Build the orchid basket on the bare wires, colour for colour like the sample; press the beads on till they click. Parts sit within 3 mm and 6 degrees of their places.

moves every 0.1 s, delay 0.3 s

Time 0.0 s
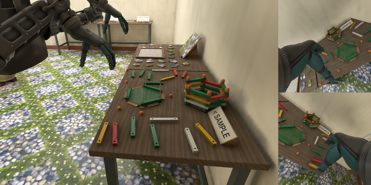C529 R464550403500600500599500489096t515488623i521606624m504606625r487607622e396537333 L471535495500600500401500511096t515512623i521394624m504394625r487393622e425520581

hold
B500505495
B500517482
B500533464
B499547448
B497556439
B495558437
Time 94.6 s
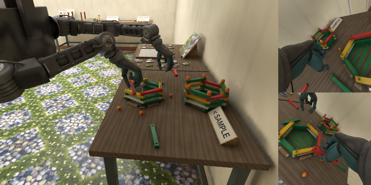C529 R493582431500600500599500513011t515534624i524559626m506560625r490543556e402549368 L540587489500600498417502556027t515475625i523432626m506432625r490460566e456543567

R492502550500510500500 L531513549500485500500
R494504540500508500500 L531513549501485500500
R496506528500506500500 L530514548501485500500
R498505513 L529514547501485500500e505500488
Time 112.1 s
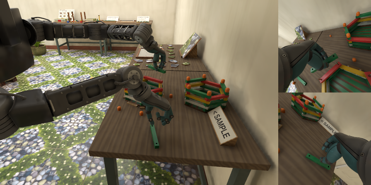C529 R520600383500600500600500508027t515526624i524568625m507568625r490540566e418554332 L530582476500600500422500437011t515467624i524442625m506442626r489457555e441539520

L501500482500519500500
L501500482500519500500e500498501
L501500482500519500500
L501499482500519500500
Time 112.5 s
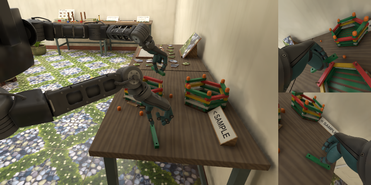C529 R520600383500600500600500508027t515526624i524568625m507568625r490540566e418554332 L530582468500600500408500461011t515467624i524442625m506442626r489457555e440540521

L501501482499519500500
L501501482499518500500
L501503485500516500500
L501504489500512500500
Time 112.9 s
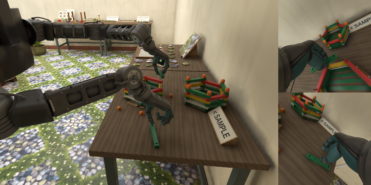C529 R520600383500600500600500508027t515526624i524568625m507568625r490540566e418554332 L531582461500600500401500486011t515467624i524442625m506442626r489457555e440540521

L501505494500507500500
hold
L500501499
hold
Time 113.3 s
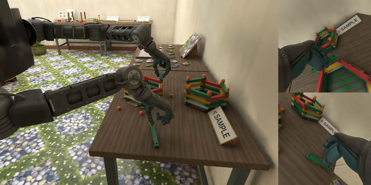C529 R520600383500600500600500508027t515526624i524568625m507568625r490540566e418554332 L531583455499600500400499509011t515467624i524442625m506442626r489457555e440541520

hold
R494512500 L499505501499501499500
R489524500e493508493 L499509501498502499500
R488530500 L498510501
R493524499 L499506500
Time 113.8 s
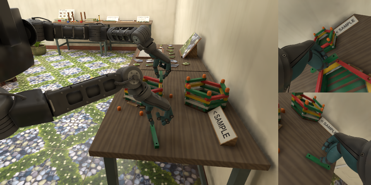C529 R520600383500600500600500508027t515526624i524568625m507568625r490540566e418554332 L531584454500600500401500511011t515467624i524442625m506442626r489457555e440541520

R498517500 L501506500
R500511500 L501509500
L500515500
L500518500
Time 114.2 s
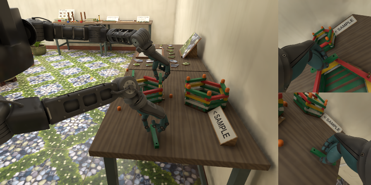C529 R516610383500600500600500508027t515526624i524568625m507568625r490540566e416557330 L530587454500600498401501513011t515467624i524442625m506442626r489457555e440543521

L500512500
R501500500 L500504499
hold
L500500500
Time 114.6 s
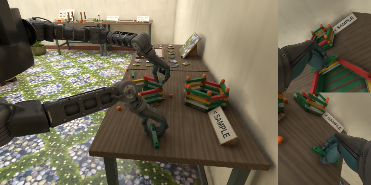C529 R516613384500600500600500508027t515526624i524568625m507568625r490540566e415559330 L531592454500600499401500513011t515467624i524442625m506442626r489457555e439545521

hold
Rt500505500i500496500m500496500 Lt501491498i499504499m500505498
Lt501500500i500501500m500501500
Ri500496500m500496500 Lt500502500i500498500m500498500
Rt500504500i500495500m500496500 Lt500504500i500496500m500496500
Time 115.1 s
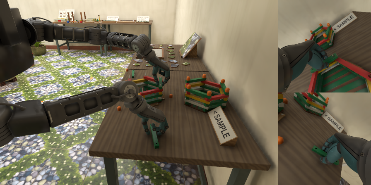C529 R516613384500600500600500508027t515526624i524568625m507568625r490540566e415559331 L531593454500600498401501513011t515467624i524442625m506442626r489457555e439546521

Rt500504500m500496500 Lt500507499i500491499m500490499r500501503
Rt500504500i500495500m500496500 Lt500507500r501502506
Rt500499500i500495500m500496500 Lt500503500i500495500m500495500r501502508
Rt501504499i499498500m500499500 Lm500499500
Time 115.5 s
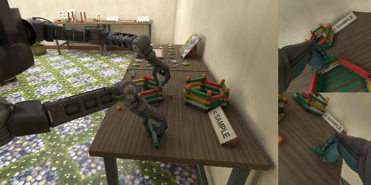C529 R516613384500600500600500508017t515531624i524563625m507563625r490540566e415559331 L531593454500600498401501513015t516470624i524439626m506440626r489457555e439546521

Rt501511496i499496498m499497498r500500498 Lt500498500r500501505
Rt502519494i498495497m499495497r500500497
R499491501i499493497m499494497 L500492500r500500502
R499476503500499500500i499492497m500493497r500500497 L500476501e501488502
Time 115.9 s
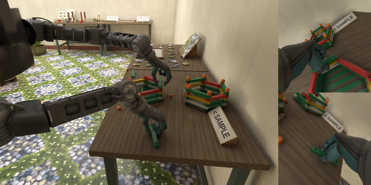C529 R516613384500600500600500508013t515531625i524559626m507560625r490540566e415559331 L531593454500600498401501513028t515475624i524432625m506432625r490459563e439546521

R497465512500496500500r500500497 L497467507e499484509
R492465526500490501500 L493469519500499500500e495484519
R486471540500485501500r500500497 L486482534
R483475547501482500500 L480494545500498500500
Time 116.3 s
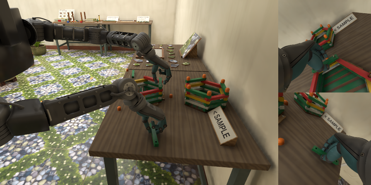C529 R515609384500600500600500509011t515535624i524560625m506561625r490540563e416557330 L531590454500600498401501513027t516474624i524432626m506432625r490460566e439544521

R482478549501481500500 L477503551501498501500
R483478548500481500500r500501498e510491513 L477505552501497501500
R483479548500481500500e511489515 L478505552
R484479548500481501500 L478508552500498500500
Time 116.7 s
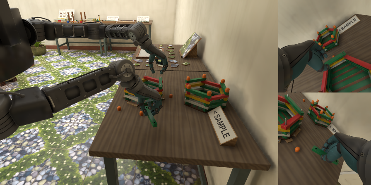C529 R511597397500600500596500527011t515535624i524560625m506561625r490540559e418554332 L526581466501600498401501511027t516474624i524432626m506432625r490460566e435540532

R483480549500481501500m499492497r500501499 L478512551500498501500
R482482549500481500500 L478516550500497501500
R482486548500481500500 L479518550
R483491548500482500500r500501499 L479519549500498500500
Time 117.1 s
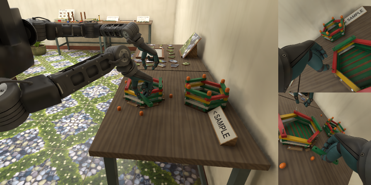C529 R504588417500600500586500551011t515535624i524560625m506561625r490541557e422550337 L517583487501600499400501508027t516474624i524432626m506432625r490460566e423541549

R485497543500484500500 L479519550500498500500
R489503532501488500500 L479518550500497500500
R493505518501493501500 L479518548
R498504507500497500500 L480518546500498501500
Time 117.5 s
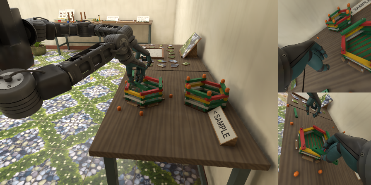C529 R497582436500600500569500572011t515534624i524560625m506560625r490542556e426548348 L508590507500600499400500505027t516474624i524432626m506432625r490460566e408541561

R500501501500499500500 L483516540500498501500
R500500500 L487511531
L492507518
L497503508
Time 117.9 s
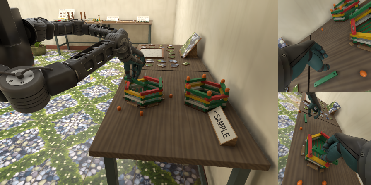C529 R493583445499600500560500580011t515534624i524560625m506560625r490543556e427549354 L499598527500600499400500502027t516474624i524432626m506432625r490460566e394539569

hold
hold
hold
R498504499499500498500 L494512500501499500500
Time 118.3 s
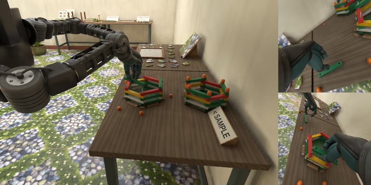C529 R493583446500600501560500580011t515534624i524560625m506560625r490543556e427550353 L495601536500600500400500501027t516474624i524432626m506432625r490460566e388537571

R497508498499500496500 L490524500
R497509498e498501493 L489529500
R499507498 L493524500
R501506499 L498516500500499499500
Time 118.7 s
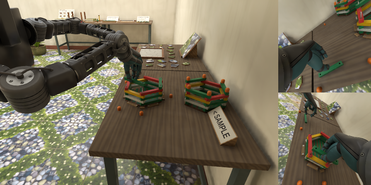C529 R493583445500600500560500580011t515534624i524560625m506560625r490543556e427550353 L495602536500600500400500500027t516474624i524432626m506432625r490460566e388537571

R501509500 L500511500
R500514501 L500505500
R500517500 L500502500
R500513500
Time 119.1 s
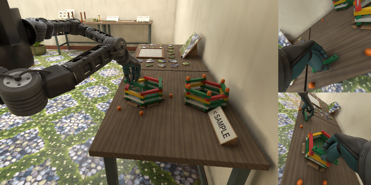C529 R493587445503600500560498580011t515534624i524560625m506560625r490543556e427551351 L492612536500600500400500499027t516474624i524432626m506432625r490460566e387538571

hold
R500500500
hold
Rt501515495m500492496
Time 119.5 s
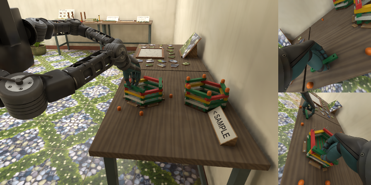C529 R493593445503600500560499580011t515534624i524560625m506560625r490543556e426553351 L492613536500600500400500499027t516474624i524432626m506432625r490460566e388539571

Rt500508498i499496499m500496498 Lt499496500i500505500m500505500
Rt501500500i500499500m499500500
R500500500t500498500i500502500m500502500 Lt500496500i500506500m500505500
Rt500496500i500504500m500504500 Lt500496500i500506500m500505500
Rt500492500i500508500m500508500r500499502 Lt500496500i500506500m500505500
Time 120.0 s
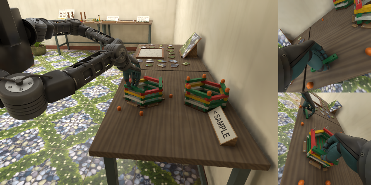C529 R493593445503600500560498580012t515534624i524560625m506561625r490543556e426553351 L492613536500600500400500499023t515472624i524434626m506434625r490460566e388539571

Rm500506500r500499505 Li500506500m500505500
Rr500499505 Lt500501500i500501500m500503500
Rr500499505 Lt501493498i499503498m500502498
Ri499500500r500499505 Lt502486495i499506497m499504497r500500497
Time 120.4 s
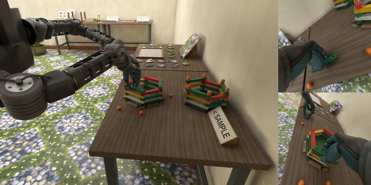C529 R493593445503600500560498580023t515528624i524566625m506567625r490542557e426553351 L492613536500600500400500499013t515469625i524441626m506440626r490460566e388539571

Rr500499505 Lt502481494i498508497m499507497
R500492500 L500491499500501500500m499507497r500500497
R500478500 L500476498500502500500t502484495i498509497r500500497
R498469498500498500500 L501467491500505500500r500500497
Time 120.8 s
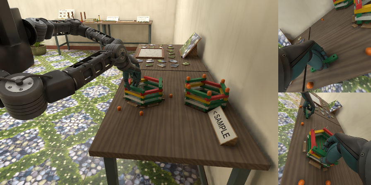C529 R493593445503600500560498580029t515525624i524569625m506568625r490541563e426553351 L492613536500600500400500499011t515468624i524442625m506441625r490460564e388539571

R495471495500495500500 L503469481500511500500t501485495
R490483489500490500500 L503476472500516500500r500500497
R486496484500486501500 L503481467500519500500
R483508481500484501500 L503485465500520500500e514500496
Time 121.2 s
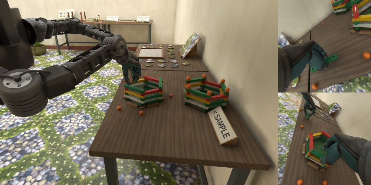C529 R492584444503600500559498581029t515525624i523569625m506568625r490541566e426551351 L492604534500600501400500504011t515467624i524441625m506441625r490460561e386537572

R482513481500483501500 L503485465499520501500r500499498
R483518482500483501500 L504484466499520500500
R484524482499483502500 L503486466500520500500
R485528484499485502500e491511488 L503486466500520500500r500499499
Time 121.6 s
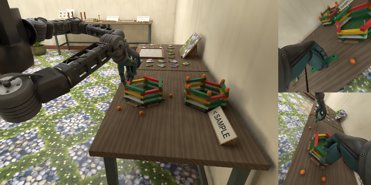C529 R486583438503600501542498591029t515525624i523569625m506568625r490541566e425551345 L494597520501600500405500530011t515467624i524441625m506441625r490460558e390537571

R486530486499487501500 L503485466500520500500
R489528488500490501500 L504485466500520500500
R492522491500492501500 L504485466500520500500
R496513495500495500500 L504486466500520500500
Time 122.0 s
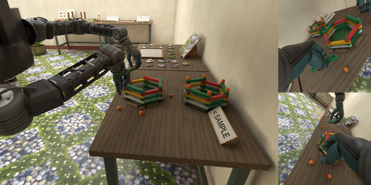C529 R480593431501600500521500598029t515525624i523569625m506568625r490541566e421556339 L495591507500600500416500555011t515467624i524441625m506441625r490458556e397538568

R499505498 L504486466500520500500
L503488466500519500500
R500500500 L503492466499519501500
L503498471499517501500e521502483
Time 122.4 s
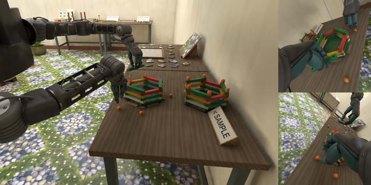C529 R477600428501600500511500599029t515525624i523569625m506568625r490541566e418560337 L496585493500600500435500576011t515467624i524441625m506441625r490458556e406540563

L502503478500513500500
L501505488500507500500
L500504495500503500500
hold
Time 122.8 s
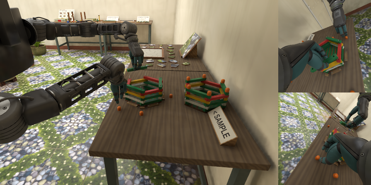C529 R477601428501600500511500599029t515525624i523569625m506568625r490541566e418560337 L498582480499600499456500590011t515467624i524441625m506441625r490458556e416541555

hold
L500500500
hold
R500506499500500501500 L500502501
R499517498 L501506502499498499500
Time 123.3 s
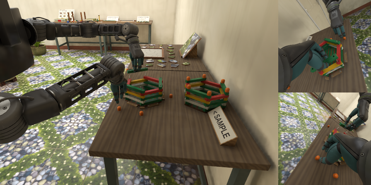C529 R477600428501600500511500599029t515525624i523569625m506568625r490541566e418560337 L498584478500600500460500592011t515467624i524441625m506441625r490458556e418542553

R498525498499500501500 L501508502
R498526499 L500508501
R500520500 L500507500
R501514500 L501508500
R500508500 L501511500
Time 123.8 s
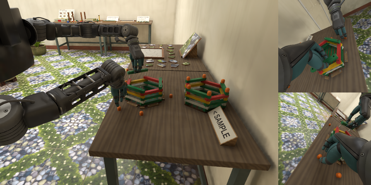C529 R476606427500600500511500599029t515525624i523569625m506568625r490541566e417563337 L498586478501600499459501591011t515467624i524441625m506441625r490458556e418542554

L500516500
L500516500
hold
hold
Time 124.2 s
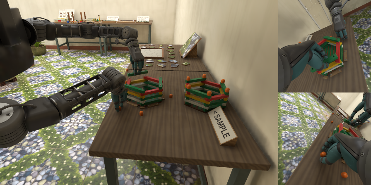C529 R476612427499600499511501599029t515525624i523569625m506568625r490541566e416565338 L498589478501600499459501591011t515467624i524441625m506441625r490458556e417544554

L500499500
hold
Rt500505500i500495500m500496500 Lt500489497i499507498m500506498r500499500
Lt500496499i500502499m500502499
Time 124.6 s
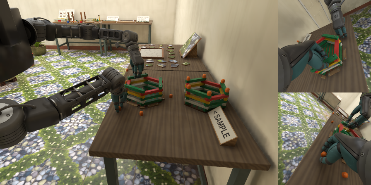C529 R476613427500600499511501599029t515525624i523569625m506568625r490541566e416565338 L498593478501600499459501591011t515467624i524441625m506441625r490458556e417545554

Rt500505500i500495500m500496500 Lt500501500i500499500m500499500r500501500
Rt500504500i500495500m500496500 Lt500503500i500497500m500497500r500501500
Rt500504500i500495500m500496500 Lt500505500i500495500m500495500
Rt500504500i500495500m500496500 Lt500508500i500490500m500491500r500501504
Rt500504500i500495500m500496500 Lt500505500i500492500m500493500r500501505
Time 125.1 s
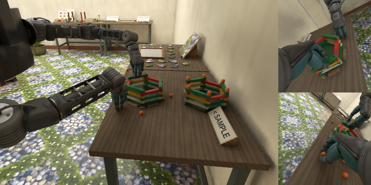C529 R476612427500600499511501599020t515529624i523564625m506565625r490541566e416565338 L498593478501600499459501591013t515468624i524441625m506440625r490457556e417545554

Rt500499500i500495500m501500500 Li500495500r500502506
Rt500503499i500498499m500499499 Lr500501506
Rt501510497i499497498m500496498r500500499
Rt502517494i499495497m500493497r500500497 Lr500500503
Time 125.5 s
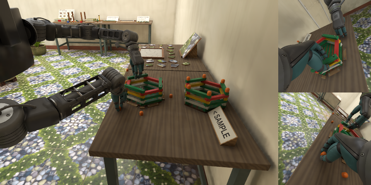C529 R476612427500600499511501599013t515532625i524559626m506561625r490541566e416565338 L498593478501600499459501591028t514475624i524432626m506432625r490459559e417545554

Rt501513496i499495498m500495498
R501497500t501511497r500500497 L500498500
R503483501m499494498r500500497 L500483501
R507467502e508483501 L498469503
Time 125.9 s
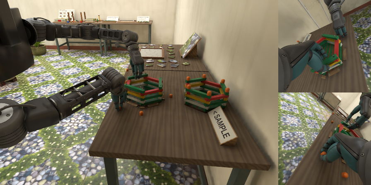C529 R476612427500600499511501599010t515534624i524558625m506561625r490541565e416565338 L498593478501600499459501591029t514475624i524431626m506431625r490460565e417545554

R516454504t501511496i499494498r500500497 L492469513
R525450507t501512496r500501497 L484484524
R532452510 L477506534
R537458511m500493497r500501497 L473523539500501501500
